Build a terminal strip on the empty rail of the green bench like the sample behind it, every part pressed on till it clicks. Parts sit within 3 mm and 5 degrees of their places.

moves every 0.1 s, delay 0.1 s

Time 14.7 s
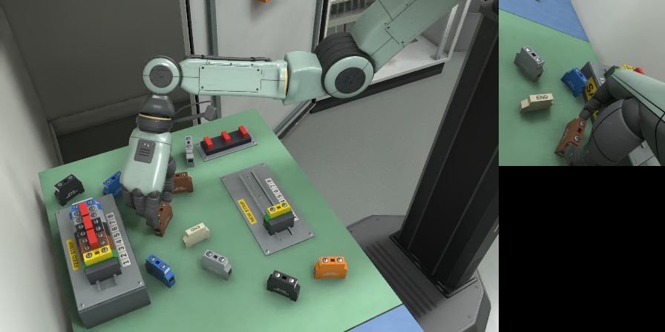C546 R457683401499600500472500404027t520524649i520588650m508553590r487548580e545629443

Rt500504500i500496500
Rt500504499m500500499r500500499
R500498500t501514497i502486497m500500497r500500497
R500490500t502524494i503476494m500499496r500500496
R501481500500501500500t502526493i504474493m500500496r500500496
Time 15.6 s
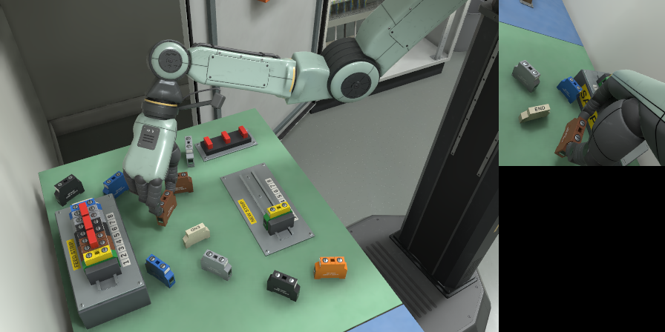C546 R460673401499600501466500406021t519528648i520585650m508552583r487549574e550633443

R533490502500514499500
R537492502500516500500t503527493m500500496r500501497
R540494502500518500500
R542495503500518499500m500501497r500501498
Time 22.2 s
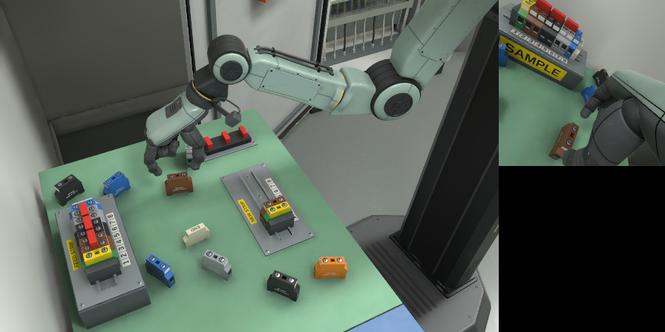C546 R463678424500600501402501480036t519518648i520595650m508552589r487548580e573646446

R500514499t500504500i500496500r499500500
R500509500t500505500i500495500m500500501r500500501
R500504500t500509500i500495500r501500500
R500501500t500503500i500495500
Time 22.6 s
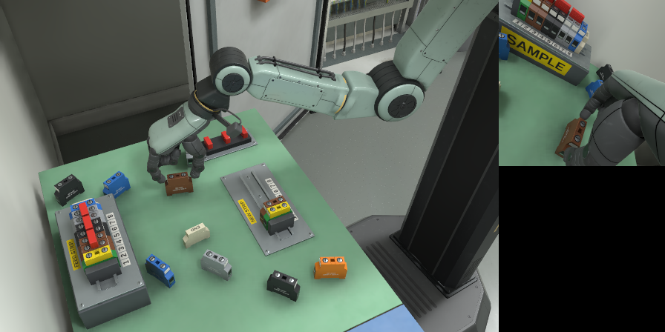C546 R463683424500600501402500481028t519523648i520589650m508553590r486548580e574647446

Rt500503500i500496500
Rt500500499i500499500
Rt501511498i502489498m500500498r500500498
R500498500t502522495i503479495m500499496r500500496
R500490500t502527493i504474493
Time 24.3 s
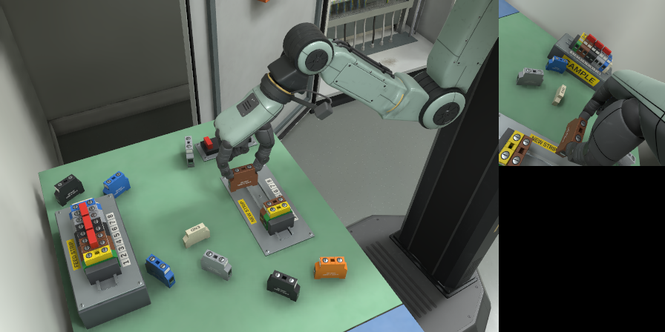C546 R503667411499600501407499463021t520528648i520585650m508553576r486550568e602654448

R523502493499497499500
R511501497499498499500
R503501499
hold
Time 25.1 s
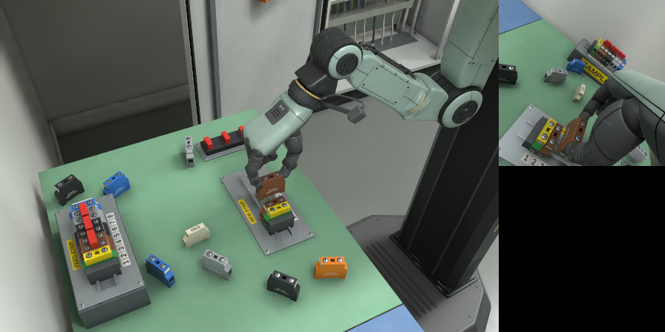C546 R511671407503600502409504459022t520528648i520585650m508554576r486552567e604654448

R497525498502500496500
R499518499501500498500
R501510500
R502504501
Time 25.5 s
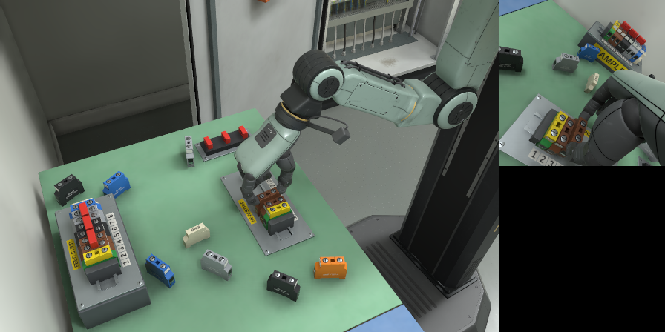C546 R510680407510599505409511460022t520528648i520585650m508554576r486552567e604654448

R503502501
R504501501498500504500
R505502502497500507500
R505504502497500507500
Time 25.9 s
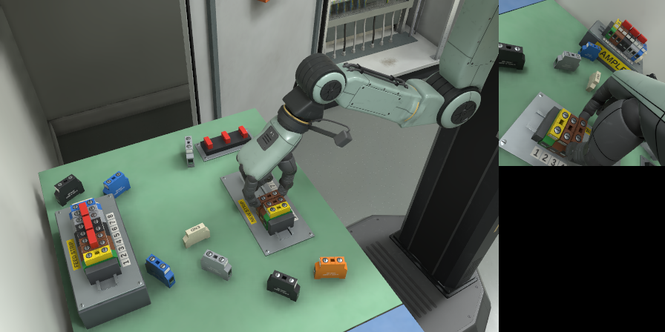C546 R511681407507600504409508459022t519528648i520585650m508554576r486552567e607654449

R503507501498500505500
R501511500
R500516500
R500518500t503528492i505473492
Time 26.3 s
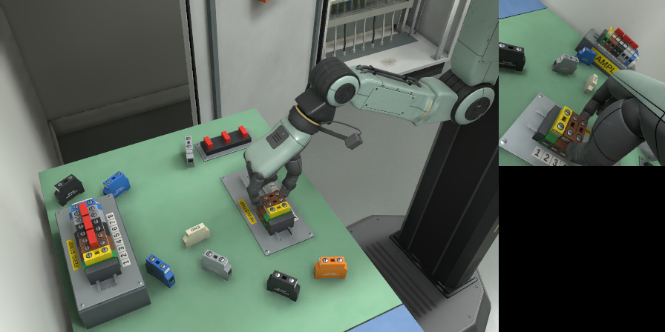C546 R512682407499600500409499459022t519528648i520585649m508554576r486552567e613654452

Rt503532490i505469490
R501510500t504535489i505467489
R501504500
R501500500t504535489
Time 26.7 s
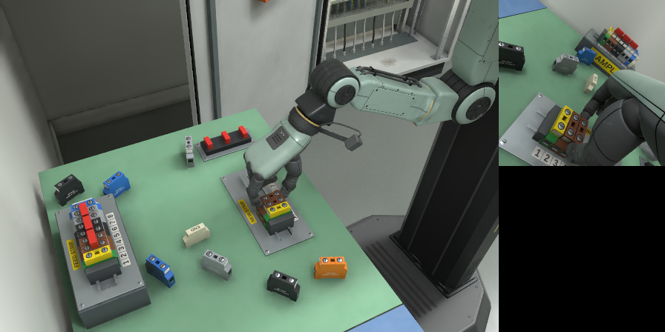C546 R512682407499600500409499459022t519528648i520584649m508554576r486552567e614654452

R501496500500500499500
R501496500t504533490i505469490
Rt503530491i505471491
Rt503526493i504474493
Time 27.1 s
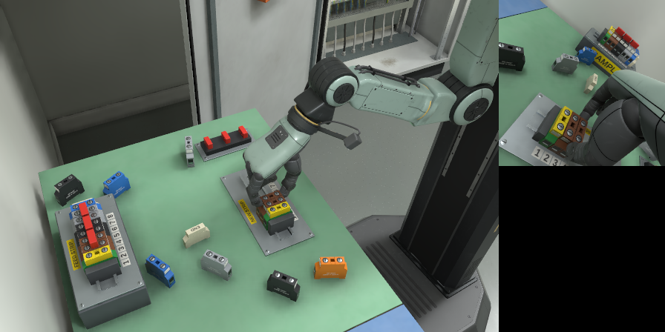C546 R512682407500600500409500459022t519528648i520584649m508554576r486552567e613654452

Rt503524494i504477494
Rt502517496i503483496
R500498500t501506499i501494499
R501499500t499500500i499500500
R501498500t500499500
R500496500i500500499
R500490500t500499500i500500499
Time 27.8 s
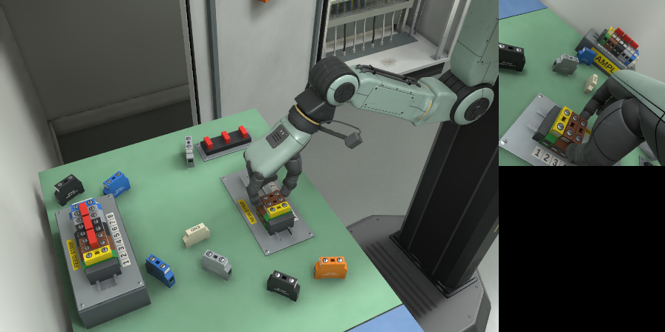C546 R512681407500600500409500459025t519526649i519587650m508554576r486552567e613654452

R500485499t500497500i500502500
R501486496500502500500t500492500i500507501m500499504r500498503
R501490491500505500500t500492500i500508501m500499507r500497507
R501494481500510500500m500500507r500497508
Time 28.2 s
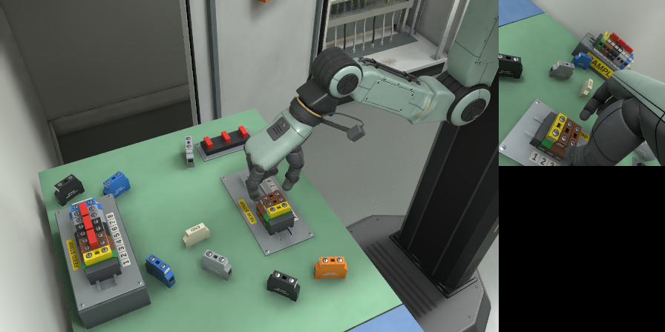C546 R512675405500600500407500463034t519520649i519593650m508553579r486550570e611654451

R502497473500515500500t501498500i500501500m500500507r500498508
R503499469500517500500m500500507
R503499467500517500500r500500503
R503500467500518500500r500500502
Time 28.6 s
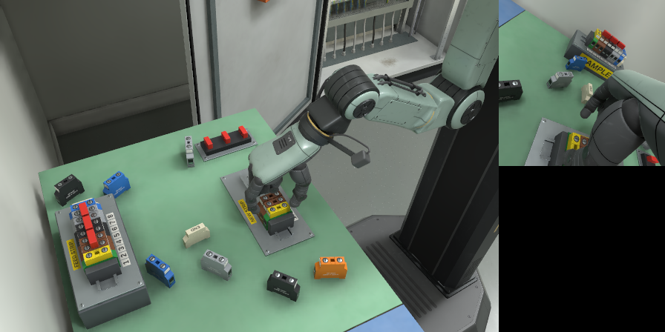C546 R513674394500600500401500484037t519518649i519594650m508552587r486548578e607654448

R503501467500518500500m500500501
R502502467500518500500
R502502466499518500500
R503503466499518500500
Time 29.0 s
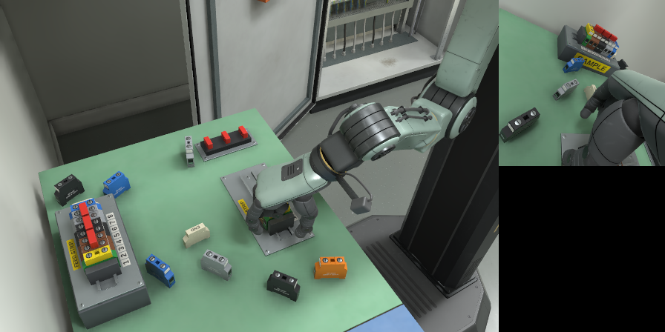C546 R514675377500600500401499515037t520518649i519594650m508553589r486548580e598652435

R503503467500518499500
R502502470500516499500
R502502475500514500500
R502502483500510500500
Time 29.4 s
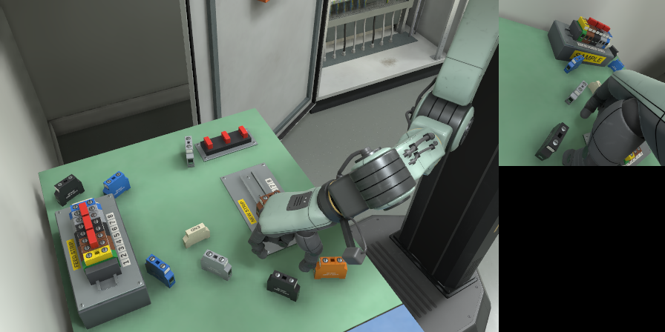C546 R515676365500600501407500537037t520518649i519594650m508553589r486548580e593649425

R501501490500505500500
R501500495499502500500
hold
hold
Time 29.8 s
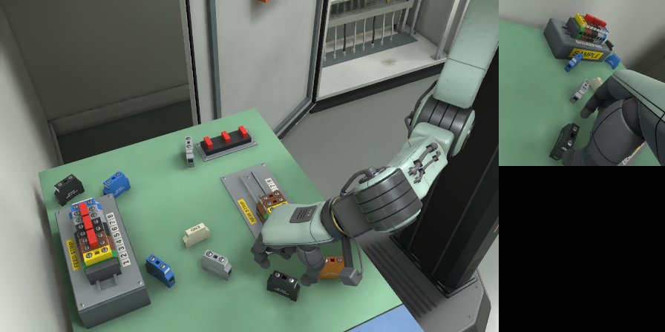C546 R515677361500600500411500545037t520518649i519594650m508553589r486548580e591646419

hold
R500505501t500502500i500499500
R500511501t500505500i501495500
R500514500t500501500i500499500
R500514500t500503500i500497500
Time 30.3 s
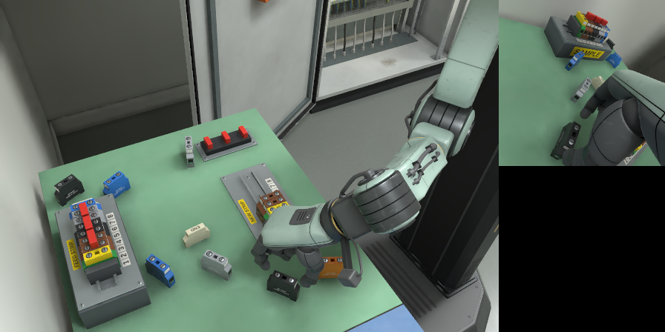C546 R515680361500600500410500544032t520520649i520591650m508553589r486548580e591647420

R500510500t500506500i500495500
R500504500t500509500
Rt500504500i500495500
Rt500499500i500495500
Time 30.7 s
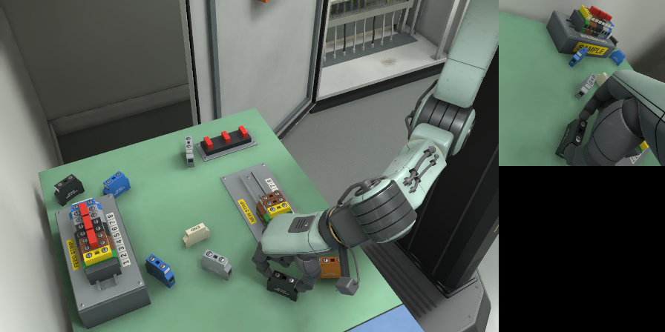C546 R515683361500600500410500544024t520526649i520587650m508553589r486548580e592647421

Rt500508498i501489498m500500499r500501499
Rt501520495i502480495m500500496r500500496
R500499500t502529492i504475492
R500492500m500500496r500500496
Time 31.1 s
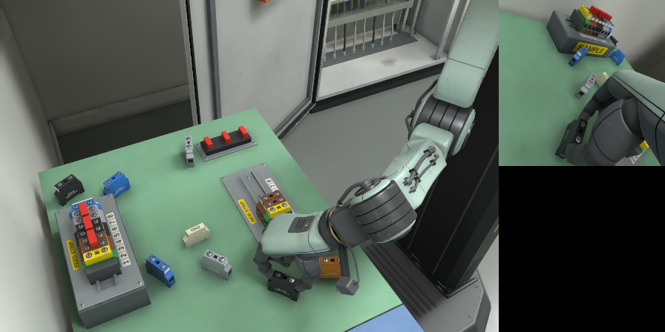C546 R515683361500600500410500544022t520527648i520584650m508553586r486548577e592647421

R500484502500499499500t502528492i504474492m500500496r500500497
R499479509500496499500m500500496r500500497
R497476517500492500500m500500496r500501497
R497476526500487500500t503527493m500500496r500501497
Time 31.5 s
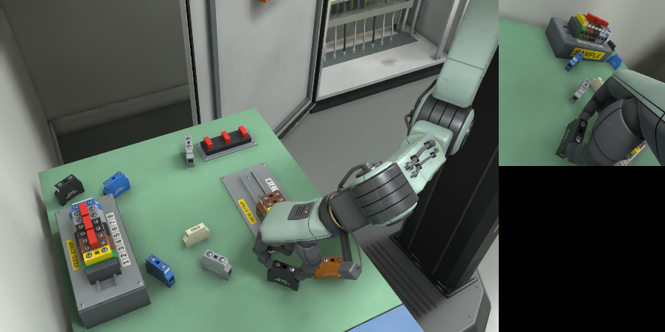C546 R515676364501600500408501540022t519527648i520584650m508553581r486548573e591647421

R496477532500484500500
R496483535501483500500t503526493i504475493m500501497r500501497
R496488535501483501500t502525494i503477494
R496492534500483500500t502524494m500501498r500501498
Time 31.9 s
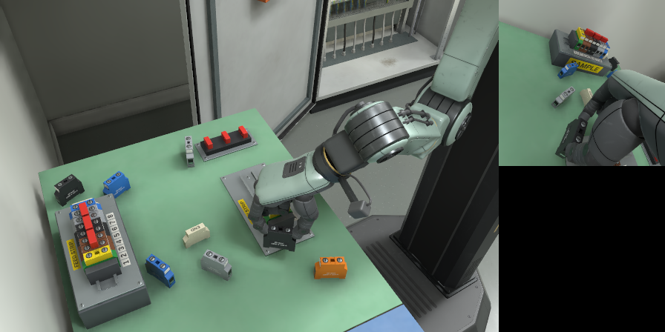C546 R513667380500600500401500514022t520527648i520584650m508554577r486550569e596651434

R496495533500483500500t502523494i503478494r500502498
R495497534500483500500t502521495i503479495
R495499534500483500500i503480495
R496500534500483501500
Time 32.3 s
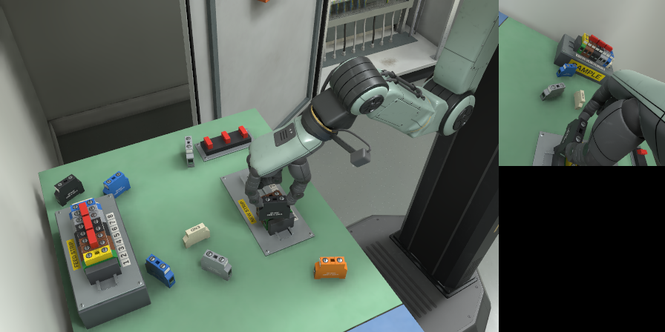C546 R512665393500600500401500490022t520528648i520584650m508554576r486552567e600653442

R496501534500483501500t501520496
R497502531500485500500
R497502526501487500500
R497503518501491500500
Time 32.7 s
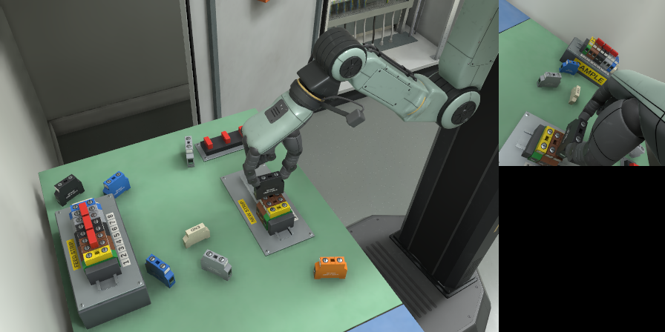C546 R510666407500600500406500466023t519527649i520584650m508554576r486552567e605654448

R498504511500495500500t502519495i503481495
R500503505t502519496
Rt502518496i503482496
Rt502520495i503481495
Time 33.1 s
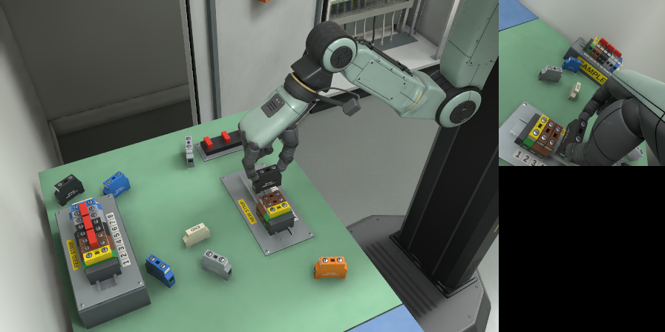C546 R510667411500600500409500459023t520527649i520584650m508554576r486552567e606654450

hold
R499502500501500499500
R497511498502500496500
R494521497503500494500t502521495i503479495
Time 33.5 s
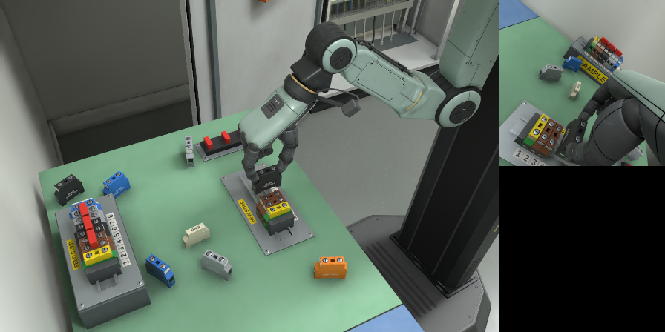C546 R509668411501600501409501459023t520527649i520584650m508554576r486552567e606654449

R494525497503500494500
R497525497502500495500
R500518498
R501510500t502520495i503480495
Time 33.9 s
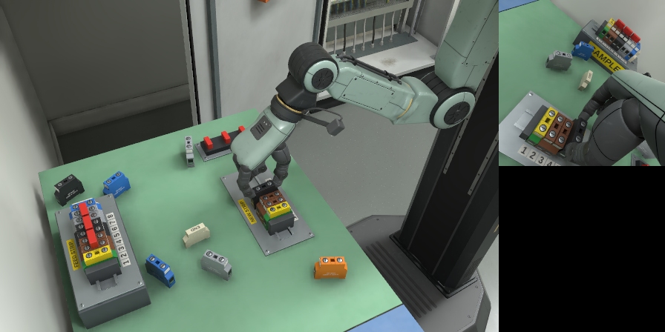C546 R508679410510599505409511460022t520528649i520585650m508554576r486552567e602654448

R502504501
R504501501500500501500
R504501501499500504500
R504502502497500506500
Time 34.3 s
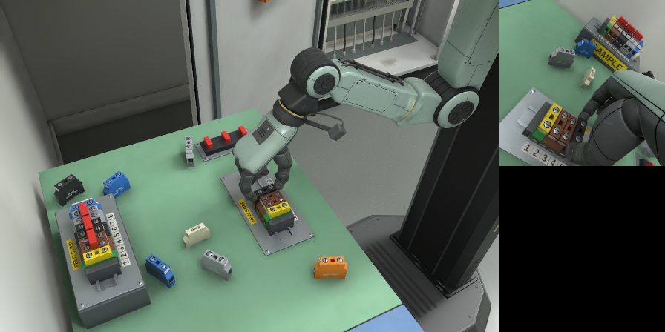C546 R509681411507600504409508460022t520528648i520585650m508554576r486552567e606654449

R504504502497500506500
R503506501498500505500
R502510500
R501515500
